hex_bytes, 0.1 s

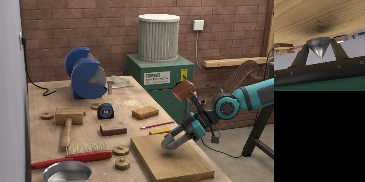R 124 585 1134, -82 57 -8, 10 0 -99, 59. Camera 660, 0 33 94, 100 -1 0

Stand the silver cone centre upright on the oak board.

84280082F8008008008E5
